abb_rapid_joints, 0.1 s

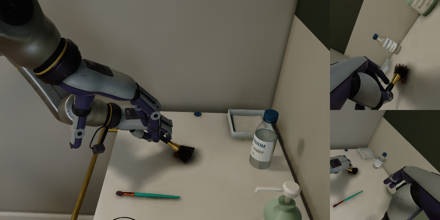R joints -14 18 104 -49 33 43, 568 -223 1033, 0 0 -100, 100 0 0, 106, tips 16 -12 136, 28 115 137, 5 116 138, -18 116 134. L joints -15 66 88 -147 42 118, 731 -5 803, 48 25 -84, -85 35 -38, 11, tips 20 -45 136, 25 -81 138, 6 -64 136, -11 -24 77. Camera 492 -634 1360, 31 76 -57, 93 -38 0
T_ROB_R: MoveAbsJ [-14.2,18.2,103.8,-48.6,33.3,43.3], vmax, fine, tool0;
T_ROB_R: g_MoveTo 105.6;
T_ROB_R: Set_thumb [16.4,-12.1,135.7];
T_ROB_R: Set_index [28.4,114.7,137.3];
T_ROB_R: Set_middle [5.5,115.7,137.9];
T_ROB_R: Set_ring [-17.6,115.8,133.9];
T_ROB_L: MoveAbsJ [-14.9,66.0,88.2,-147.1,42.2,117.6], vmax, fine, tool0;
T_ROB_L: g_MoveTo 11.1;
T_ROB_L: Set_thumb [20.0,-44.8,136.2];
T_ROB_L: Set_index [25.1,-80.5,138.0];
T_ROB_L: Set_middle [5.5,-64.3,135.6];
T_ROB_L: Set_ring [-10.6,-24.4,77.0];

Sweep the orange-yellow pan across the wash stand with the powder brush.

T_ROB_L: MoveAbsJ [-15.8,65.7,85.7,-144.1,41.0,114.7], vmax, fine, tool0;
T_ROB_L: g_MoveTo 0.0;
T_ROB_L: Set_thumb [16.5,-56.9,131.5];
T_ROB_L: Set_index [25.5,-80.4,138.5];
T_ROB_L: Set_middle [5.5,-51.9,129.1];
T_ROB_L: Set_ring [-10.8,-24.2,77.3];
